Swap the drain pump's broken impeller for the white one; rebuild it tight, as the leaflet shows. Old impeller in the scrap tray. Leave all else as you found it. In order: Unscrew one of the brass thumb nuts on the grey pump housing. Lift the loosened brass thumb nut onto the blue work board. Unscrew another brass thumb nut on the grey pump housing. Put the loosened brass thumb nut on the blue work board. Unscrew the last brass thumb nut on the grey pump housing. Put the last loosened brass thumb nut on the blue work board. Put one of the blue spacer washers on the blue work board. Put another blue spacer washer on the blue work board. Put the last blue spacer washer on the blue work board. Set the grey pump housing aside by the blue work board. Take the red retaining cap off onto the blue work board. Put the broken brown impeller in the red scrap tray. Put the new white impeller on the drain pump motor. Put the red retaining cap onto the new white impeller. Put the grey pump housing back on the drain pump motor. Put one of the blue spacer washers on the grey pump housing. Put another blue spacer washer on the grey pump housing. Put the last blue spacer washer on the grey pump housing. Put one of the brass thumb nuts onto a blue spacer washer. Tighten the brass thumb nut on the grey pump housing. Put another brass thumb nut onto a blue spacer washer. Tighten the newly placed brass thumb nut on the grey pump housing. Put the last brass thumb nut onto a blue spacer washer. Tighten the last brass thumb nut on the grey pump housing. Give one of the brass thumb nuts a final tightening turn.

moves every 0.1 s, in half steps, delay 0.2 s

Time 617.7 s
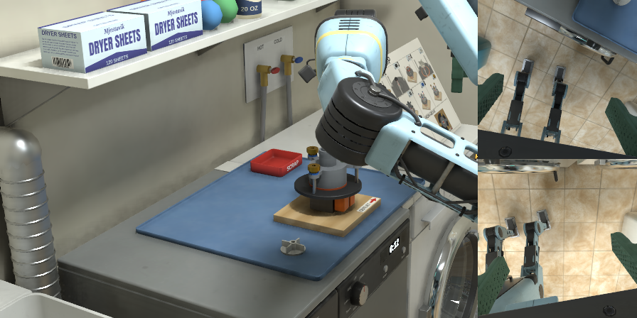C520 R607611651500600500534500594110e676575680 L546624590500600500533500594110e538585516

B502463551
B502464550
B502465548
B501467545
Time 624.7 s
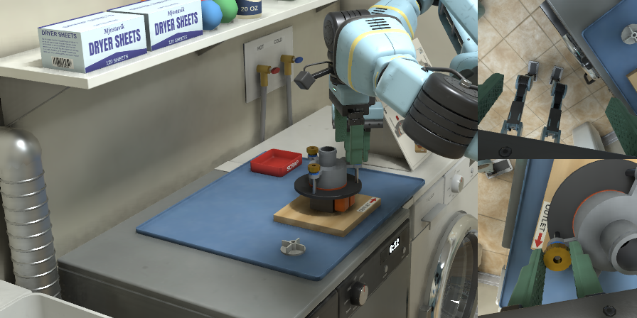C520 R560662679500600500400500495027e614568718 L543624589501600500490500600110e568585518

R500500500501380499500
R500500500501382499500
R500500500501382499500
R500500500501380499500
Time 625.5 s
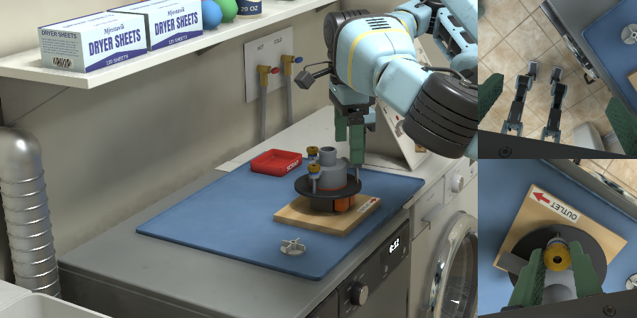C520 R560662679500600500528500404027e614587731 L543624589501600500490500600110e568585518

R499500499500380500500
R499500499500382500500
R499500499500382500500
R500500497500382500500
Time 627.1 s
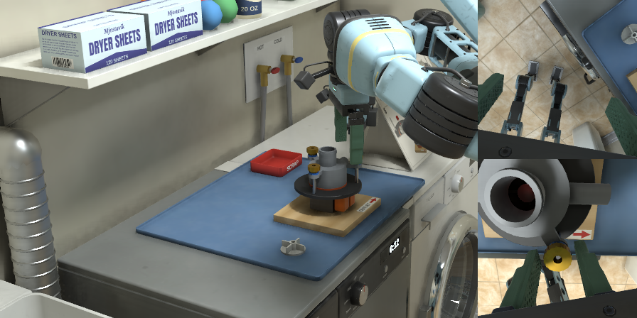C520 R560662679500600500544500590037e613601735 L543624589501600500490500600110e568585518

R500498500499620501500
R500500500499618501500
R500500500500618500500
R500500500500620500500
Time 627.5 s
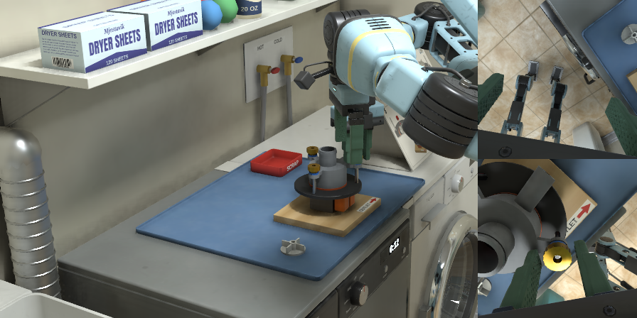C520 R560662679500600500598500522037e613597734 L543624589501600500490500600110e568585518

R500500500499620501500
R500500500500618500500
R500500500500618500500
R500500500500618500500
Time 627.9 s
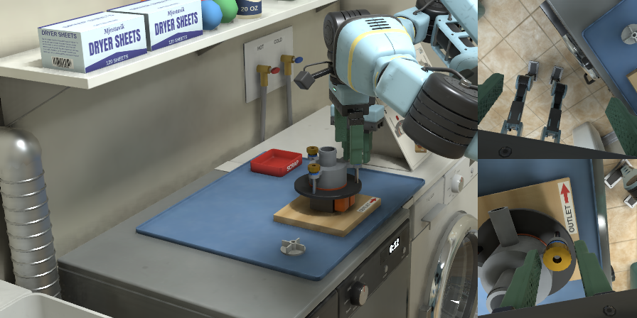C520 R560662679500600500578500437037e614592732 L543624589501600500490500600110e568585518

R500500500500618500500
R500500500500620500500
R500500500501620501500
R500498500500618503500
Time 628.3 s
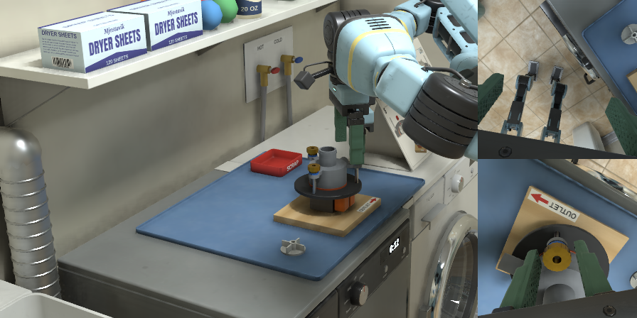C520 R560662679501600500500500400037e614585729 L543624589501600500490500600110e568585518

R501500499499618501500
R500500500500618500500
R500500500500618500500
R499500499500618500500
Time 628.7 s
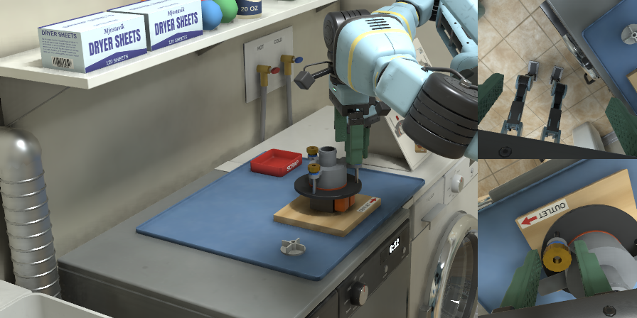C520 R560662679500600500422500438037e615576725 L543624589501600500490500600110e568585518

R500500500500620500500
R500500500499612501500
R500500500499568501500
R500500500500524500500
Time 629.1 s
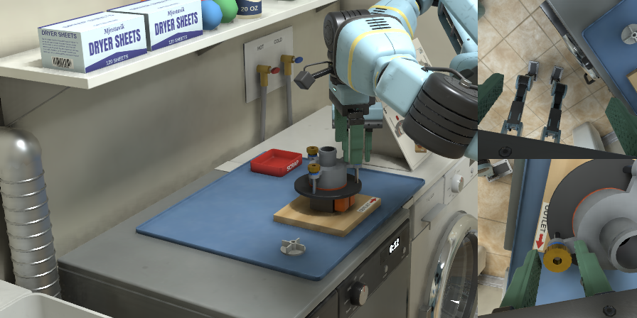C520 R560662679500600500401500511037e613566716 L543624589501600500490500600110e568585518

hold
hold
R500498500500448500463
R500498500500400500500
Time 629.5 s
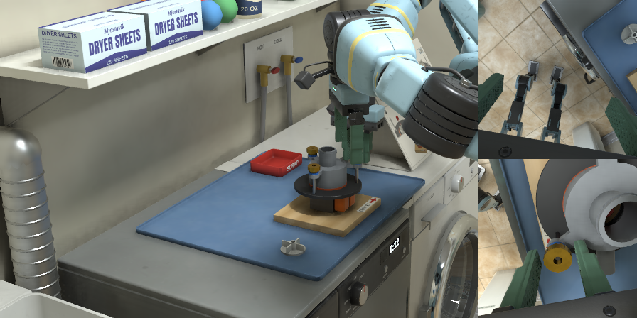C520 R560662679500600500414500551037e613562713 L543624589501600500490500600110e568585518

R501500501500382500500
R500502503501382499500
R499502501501382499500
R499502501500380500500
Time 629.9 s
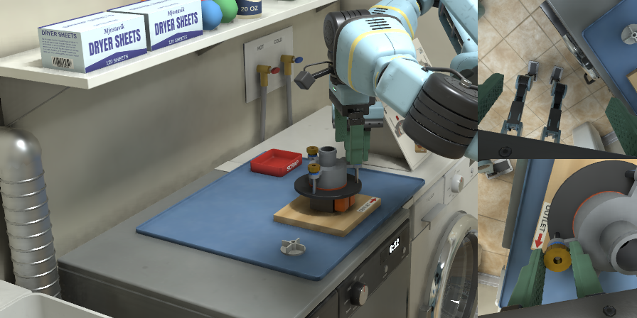C520 R560662679500600500400500506027e614570720 L543624589501600500490500600110e568585518

R499502501500380500500
R499502501500382500500
R497502500500382500500
R497502500500380500500
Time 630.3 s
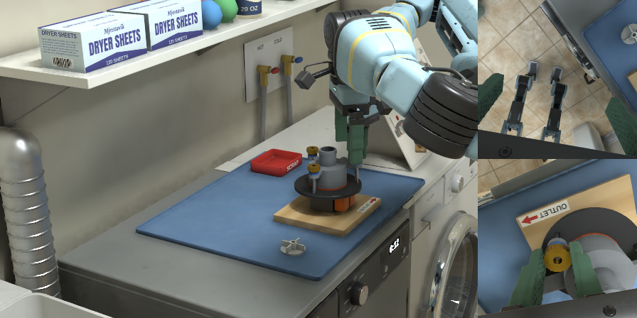C520 R560662679500600500433500425026e614579727 L543624589501600500490500600110e568585518

R497502500500380500500
R497502500500382500500
R499502499500382500500
R497502497500380500500
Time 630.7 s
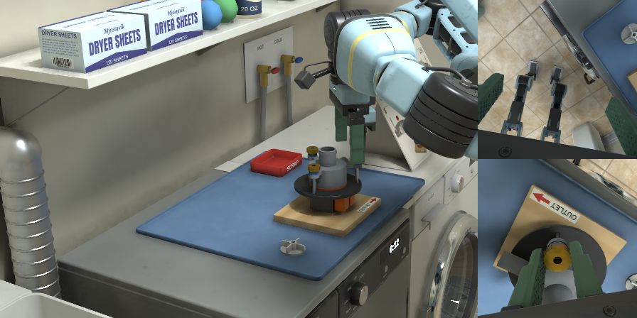C520 R561662679500600500528500404026e614588731 L543624589501600500490500600110e568585518

R497502497500380500500
R497502497500382500500
R500500497500382500500
R500500497500380500500
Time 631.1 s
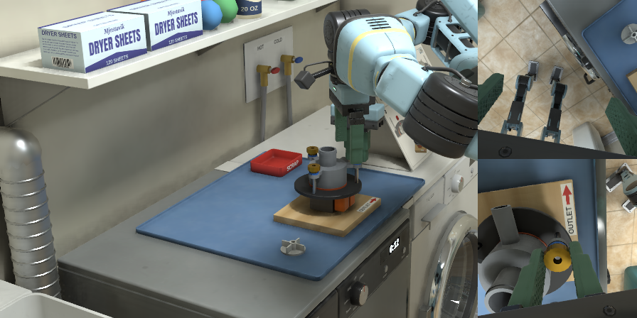C520 R560662679500600500588500452026e614595733 L543624589501600500490500600110e568585518

R500500497499380499500
R500500497500382500500
R501500496501382499500
R501500496501380499500
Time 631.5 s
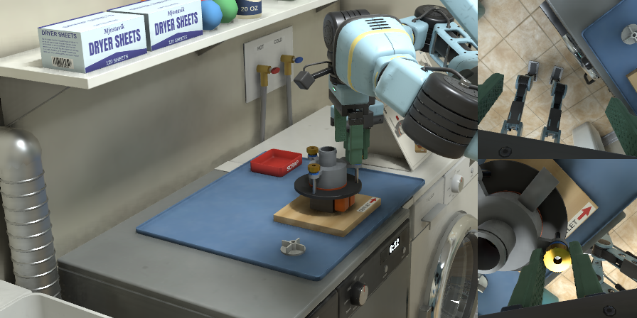C520 R560662679500600500592500538026e613600735 L543624589501600500490500600110e568585518

R503502497500380497500
R501502499500396497510
R501502499501480499500
R501500499500570500500
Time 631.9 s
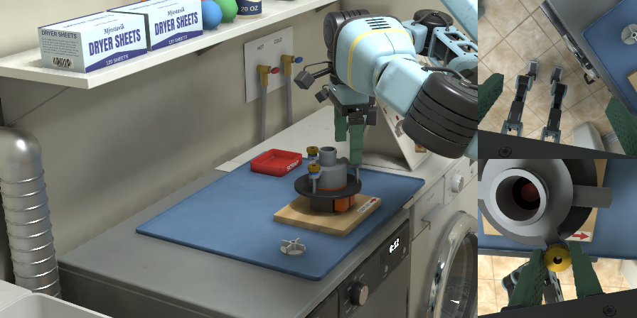C520 R560662679499600500517500599026e613602735 L543624589501600500490500600110e568585518

R501500501500612500500
R501500501500620500500
R500500500500618500500
R500500500499618501500
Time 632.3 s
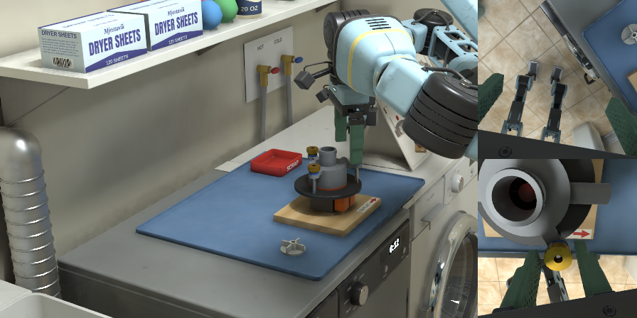C520 R560662679500600500543500590036e613601735 L543624589501600500490500600110e568585518

R499500499499620501500
R500500500500620500500
R500500500500618500500
R500500500500618500500
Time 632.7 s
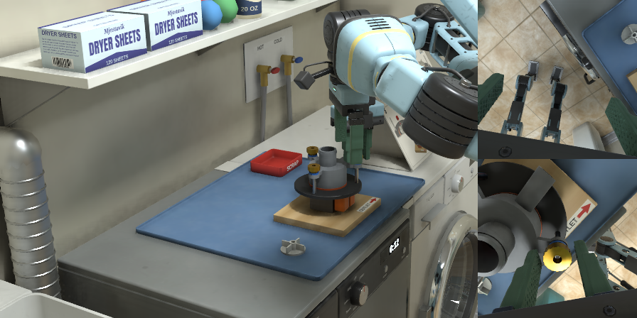C520 R560662679500600500598500522036e613598734 L543624589501600500490500600110e568585518

R500500500500618500500
R500500500500620500500
R500500500499620501500
R500500500500618503500
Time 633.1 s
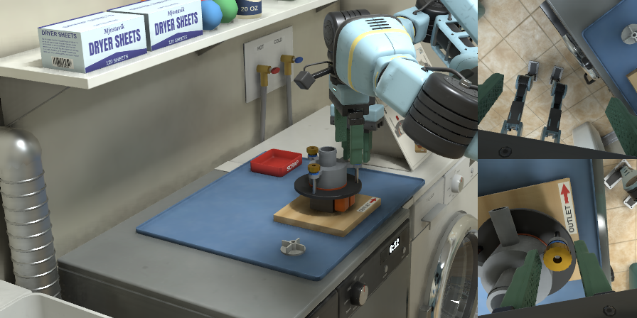C520 R560662679501600500578500438036e613592732 L543624589501600500490500600110e568585518

R500500500501618501500
R500498500500618500500
R501500499500620500500
R500500500500620500500e499468483
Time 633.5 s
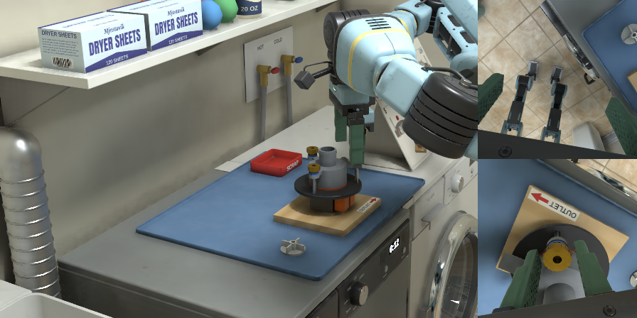C520 R560662679500600500500500400036e614585729 L543624589501600500490500600110e568585518

R500500500499618501500
R500500500499618501500
R500500500500618500500
R499500499500618500500
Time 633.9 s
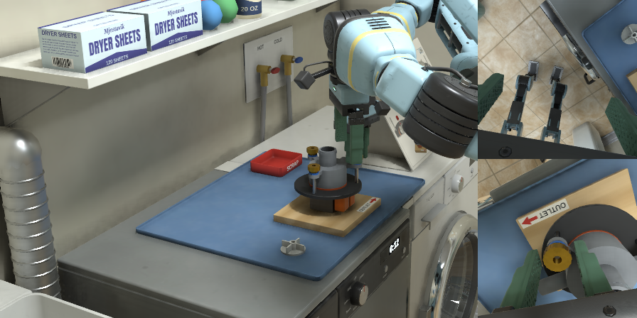C520 R560662679500600500422500438036e614578725 L543624589501600500490500600110e568584518

R500500500500618500500
R500500500500610500500
R500500500500570500500
hold
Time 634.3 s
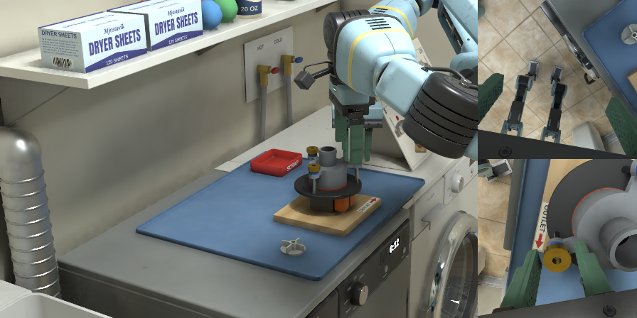C520 R560662679500600500401500511036e614567718 L543624589501600500490500600110e568585518

hold
R501500501500500500500
hold
hold
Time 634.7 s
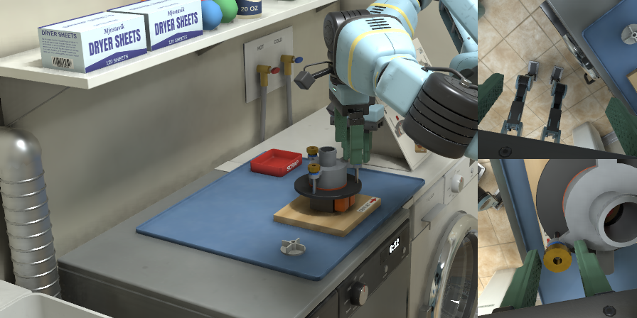C520 R560662679500600500414500551036e613564714 L543624589501600500490500600110e568585518

R499500499500450500463
R499500499500400500500
R500500500500382500500
R500500500500380500500
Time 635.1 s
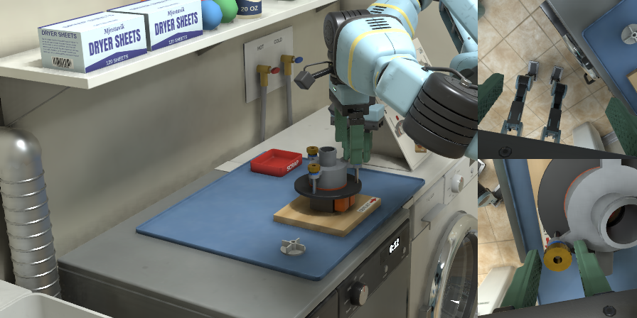C520 R560662679500600500407500538029e614565716 L543624589501600500490500600110e568584518

R500500500500380500500
R499500501500382500500
R497500500501382499500
R497500500501382499500
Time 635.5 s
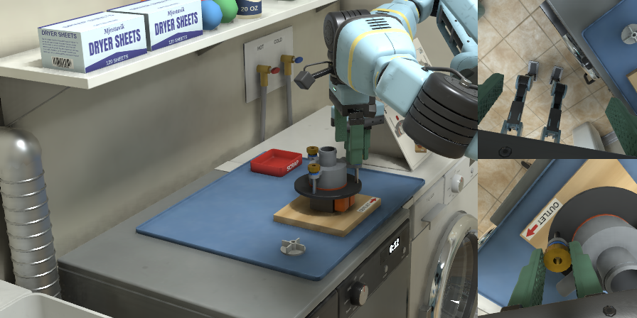C520 R560662679500600500413500451027e614576724 L543624589501600500490500600110e568585518

R497500500500382500500
R497500500500380500500
R499500499500380500500
R497500497500382500500
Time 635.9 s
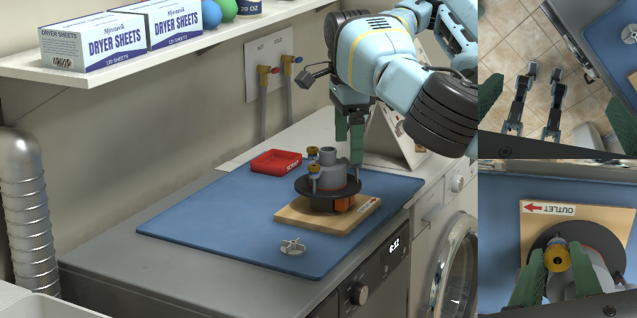C520 R560662679500600500483500402027e614585729 L543624589501600500490500600110e568585518

R497500497500382500500
R497500497500380500500
R497500497500380500500
R498500496500382500500
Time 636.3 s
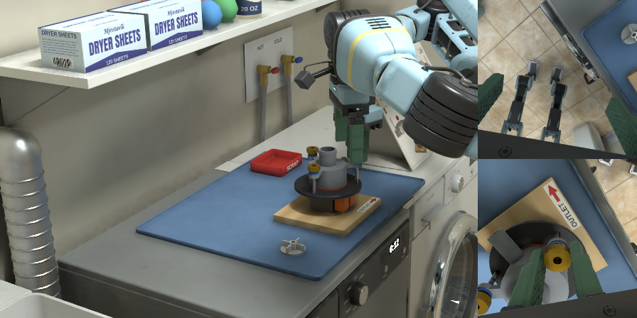C520 R560662679500600500566500425027e614592733 L543624589501600500490500600110e568585518

R498500496500382500500
R498500496499380499500
R498500496499380499500
R500500497500380500500
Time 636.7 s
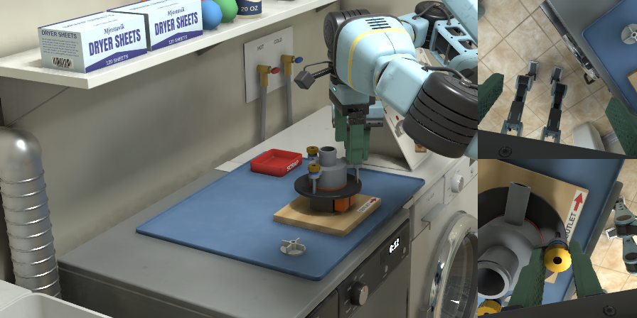C520 R560662679500600501600500505027e613598734 L543624589501600500490500600110e568585518

R501500496500382500500
R501500496500382497500
R501500496500380497500
R500500497501396499510
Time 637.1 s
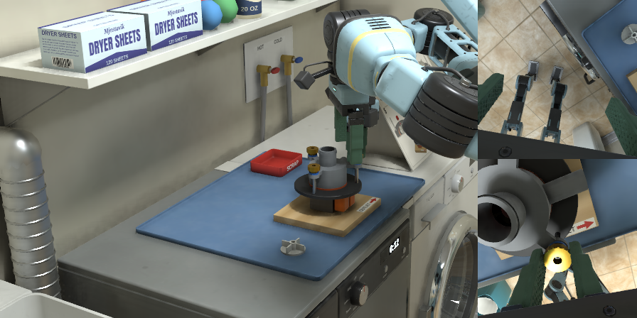C520 R560662679499600500558500581027e613602735 L543624589501600500490500600110e568585518

R501500499500480500500
R501500499500570500500
R501500499500612500500
R500500500500618500500
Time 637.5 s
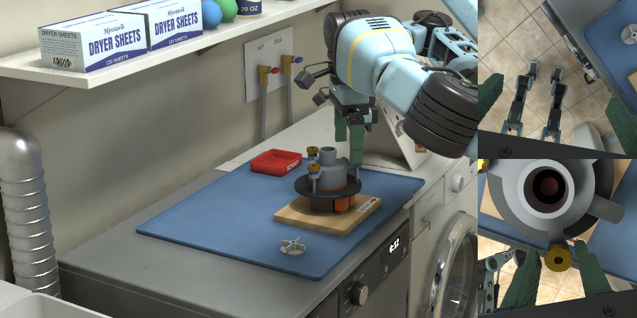C520 R560662679500600500503500600037e612603735 L543624589501600500490500600110e568585518

R500500500500618500500
R500500500500620500500
R500500500499620501500
R500500500499618501500
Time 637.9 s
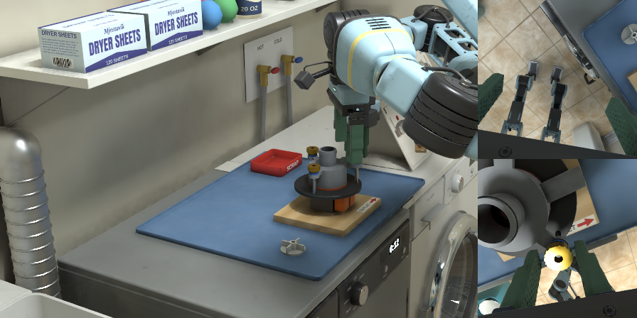C520 R560662679500600500578500563037e612599734 L543624589501600500490500600110e568585518

R500500500499618501500e503490497
R500500500500620500500
R500500500500620500500
R500500500500618500500
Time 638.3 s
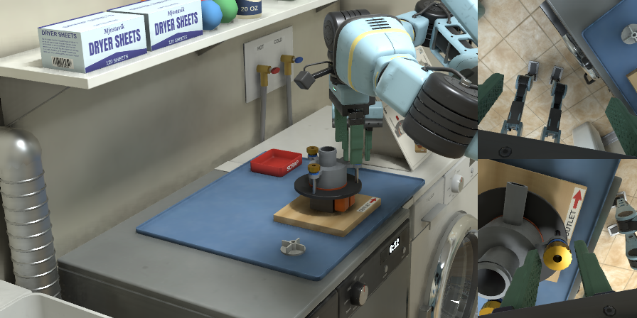C520 R560662679500600500598500478037e613596734 L543624589501600500490500600110e568585518

R500500500500618500500
R500500500499618501500
R500500500499620501500
R500500500500620500500
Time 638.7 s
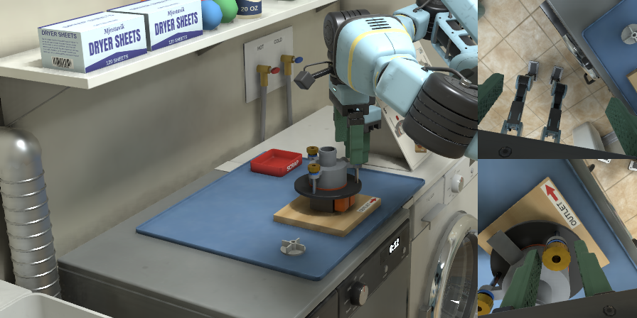C520 R560662679501600500553500415037e613590731 L543624589501600500490500600110e568585518

R500500500500618500500
R500500500500618500500
R500498500500618500500
R500500500500618500500
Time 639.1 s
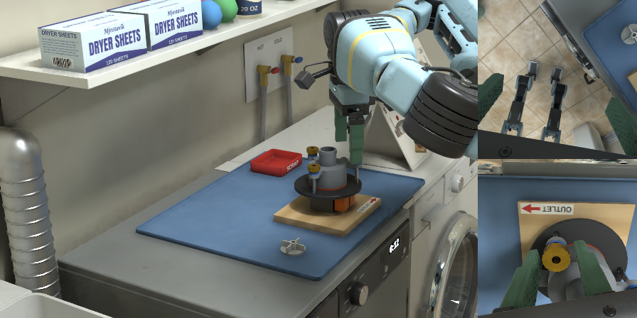C520 R560662679500600500457500410037e614583728 L543624589501600500490500600110e568585518

R500500500500618500500
R500500500500620500500
R500500500500620500500
R500500500500610500500
